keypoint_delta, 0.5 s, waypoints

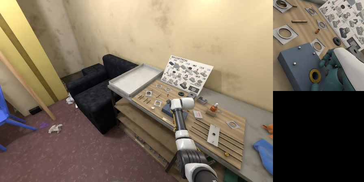R 309 645 540, 1 100 3, 23 -3 97, 28, tips 15 15 108, 17 72 109, 6 44 66, -10 41 59, -22 41 53. Base. Head 2 39. Camera 696, 0 64 77, 100 0 0

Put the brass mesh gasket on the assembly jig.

R500494499497501489502500510t499492505i500504499m500500508r500499506l500500504 B500500500
